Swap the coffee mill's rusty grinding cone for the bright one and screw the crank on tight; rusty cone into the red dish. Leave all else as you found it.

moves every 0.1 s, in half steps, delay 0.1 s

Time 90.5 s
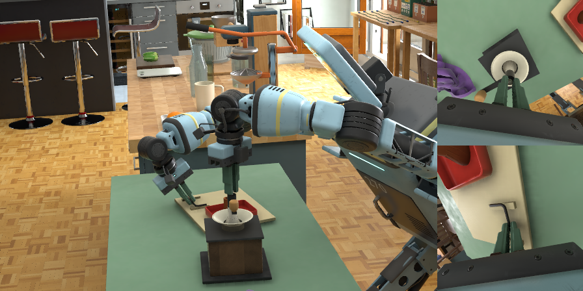C518 R464712769547586518419550469004e505650795 L495667667499600500564500577009e569621645

L500500500500510500500
L500500500500550500500
L500500500500594500500e497510493
L500500500500614500500
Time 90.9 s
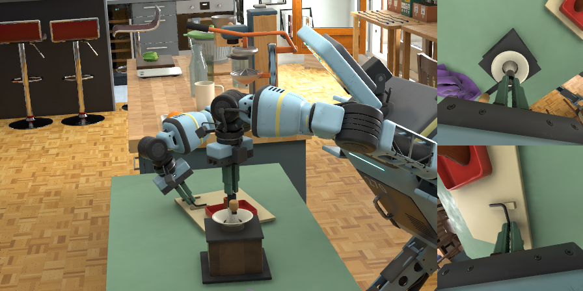C518 R464712769547586518419550469004e505649795 L495667667500600500581500558009e569622644

L500500500500618500500
L500500500500620500500e496512495
L500500500500618500500
L500500500499618502500
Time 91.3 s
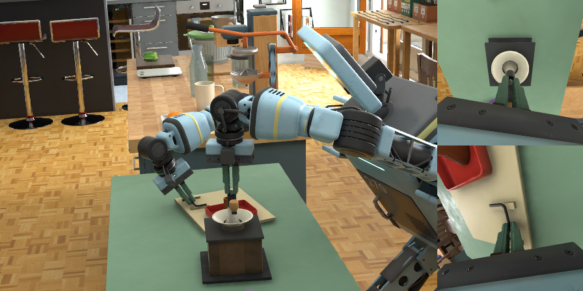C518 R464712769547586518419550469004e505649795 L495668667500600500596500473009e568625643

L500500500499618502500e496510495
L500500500500618500500
L498500499500620500500e496510499
L498500499500620500500
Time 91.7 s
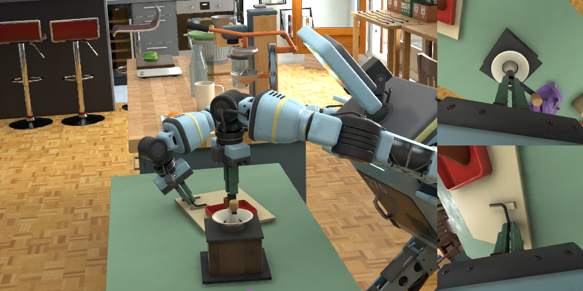C518 R464712769547586518419550469004e505650795 L495668667500600500539500408009e567628642

L497500500499618502500
L499500502499618502500e497506498
L499500502500618500500
L499500502500618500500
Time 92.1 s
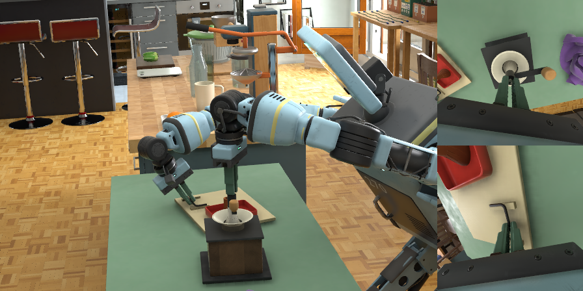C518 R464712769547586518419550469004e505649795 L495668667500600500453500412009e566630641

L499500502500620500500e500504500
L499500502502620501500
L499500502499618502500
L499500502499618502500
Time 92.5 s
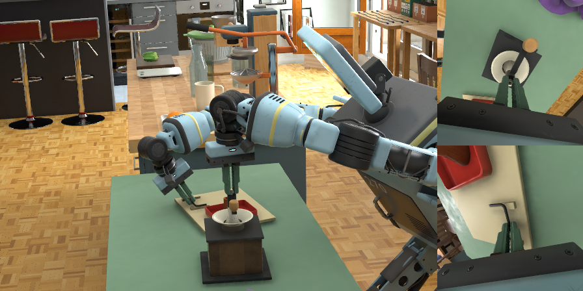C518 R464712769547586518419550469004e505649795 L495668667501600500402501482009e565631641

L499500502500620500500e501504498
L499500502500620500500
L499500502500618500500
L500500500500618500500e500506497
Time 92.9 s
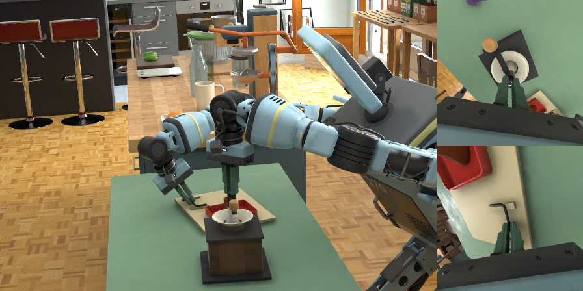C518 R464712769547586518419550469004e505649795 L495668667500600499425501566009e565633641

L502500501500618500500
L502500501500618500500
L500500500500612500500e501502498
L500500500500570500500
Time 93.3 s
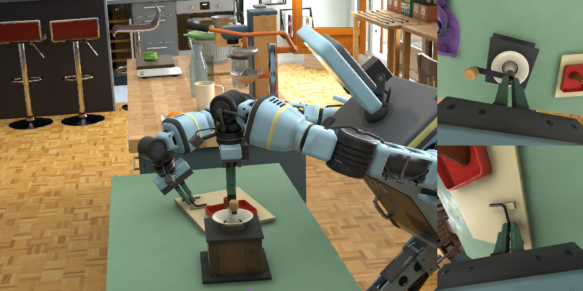C518 R464712769547586518419551469004e505649795 L495668667500600500504500600009e564635640

L500500500500524500510
L500500500500504500509
hold
hold
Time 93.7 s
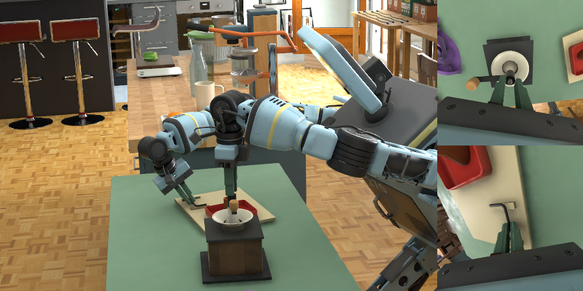C518 R464712769547586518419550469004e505649795 L495668667500600500524500597018e564635640

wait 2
R500482500 L500500500500452500512
R500464500497500500500 L500500500500404500500
R503444492492498501500 L502498501500386500500
R509432484483494503500 L502500501500382500500e504490501
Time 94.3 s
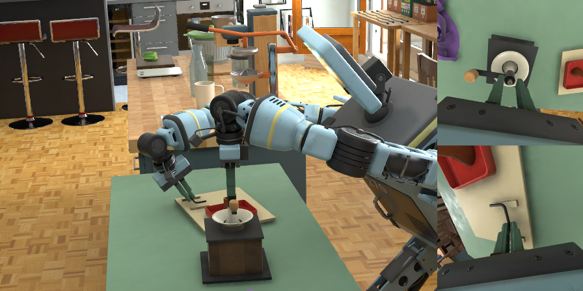C518 R464708769547587518419550469004e505648795 L495668667500600500489500599030e564635640

R512432469468488507500 L500500500500382500500
R517438455453482511500 L501498498503382500500
R521440449447478516500 L500500500503382500500e502492501
R521440446446476521500 L500502500500380500500
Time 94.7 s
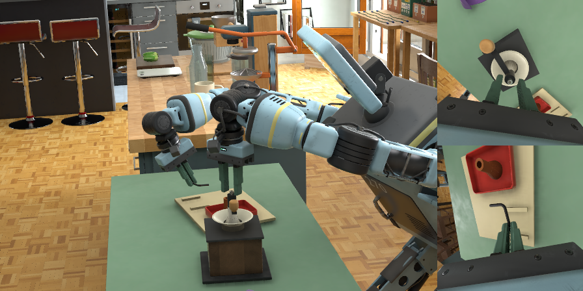C518 R467694762541591501420536452004e508640804 L495668667500600500416500554030e565634640

R522440445447476524500 L500500500500380500500
R519440445447478526500 L500500500501382498500e502490504
R518440447449478530500e517510556 L500500500501382498500
R520438448451478534500e518512551 L500500500500380500500
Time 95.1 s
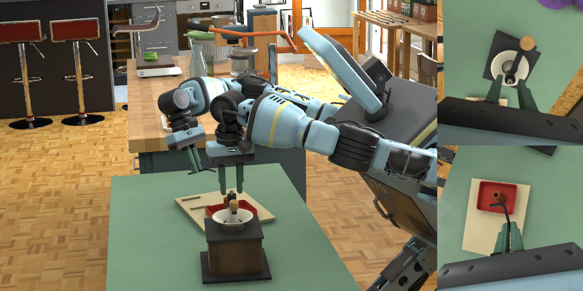C518 R471681750526592470428498431004e513637819 L495668667500600500405500468030e566632641

R520438448453478535500e518514547 L500500500500380500500
R519434445455480539500e512520538 L500498500501382498500
R518436447458482542500e512524535 L500500500501382498500
R518436449459484544500e513516531 L500502500500382500500
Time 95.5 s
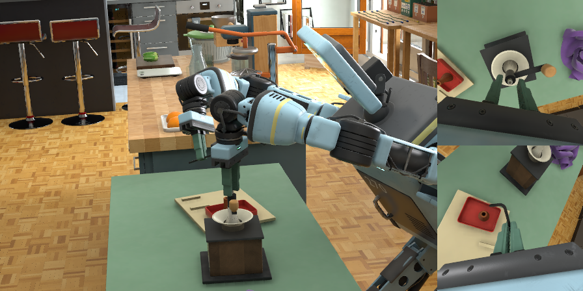C518 R475667738508581442447454429004e516641829 L495668667500600500466500406030e566629642

R518434449462486547500e515506528 L500500500500382500500
R519434452464488548500 L502498501500380500500
R516446460471492541500 L500500500500380500500
R510462472479494529500 L500500500502382501500e504488501
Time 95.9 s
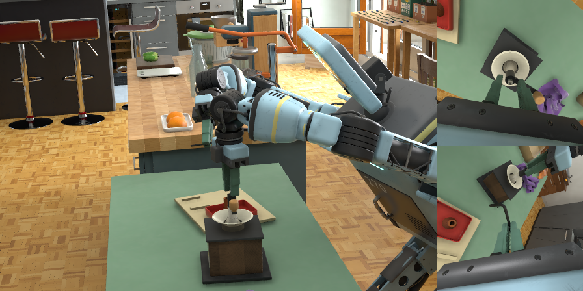C518 R480650726488558420481419444004e519643835 L495668667500600500562500421030e567627642

R506480485490496515500 L500500500502382501500
R501494496497500505500 L500500500501382498500e505488506
L500500500501380498500
L500500500500380500500e504484508
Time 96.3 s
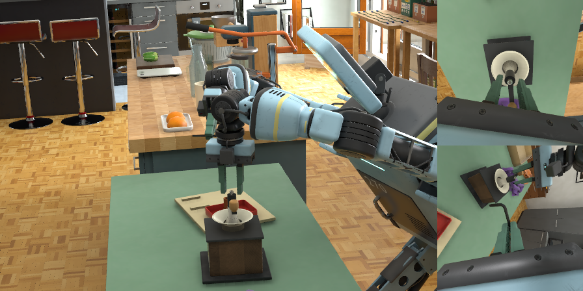C518 R481647723484551416490414450004e520644836 L495668667500600500599500488030e568625643

L500500500500382500500
L500500500500388500470
L500500500500426500500e504490505
L500500500500472500500
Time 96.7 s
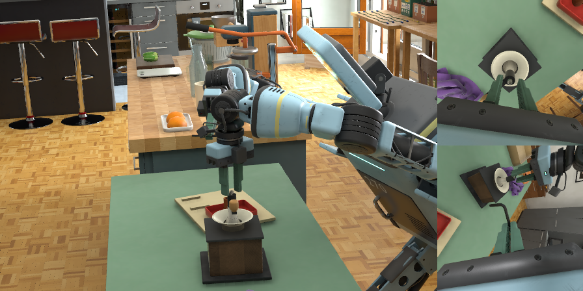C518 R480647723484551416490414450004e520644836 L495668667500600500572500569022e569622644

hold
L500500500500506500500
L500500500500546500500
L500500500500592500500e497510493
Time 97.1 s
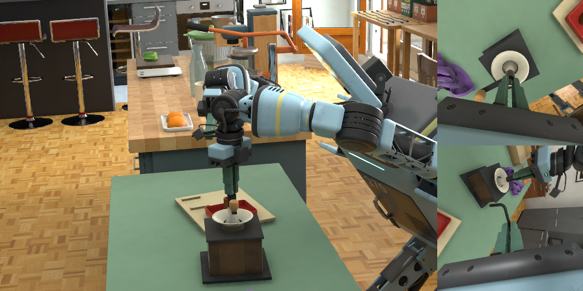C518 R480647723484551416490414450004e520643836 L495668667500600500568500573009e569622644

L500500500500614500500
L500500500500618500500
L500500500500618500500e496512495
L500500500500618500500
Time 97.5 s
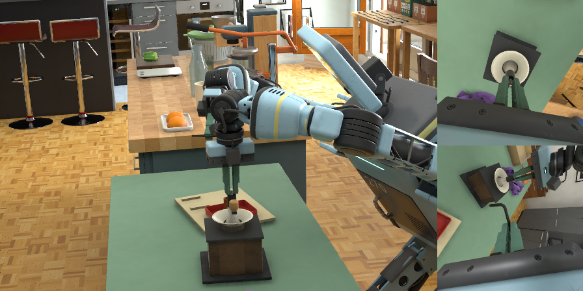C518 R480647723484551416490414450004e520643836 L495668667500600500600500509009e568625643

L500500500500618500500
L500500500502618501500e498506496
L500500500502618501500
L500500500499618502500
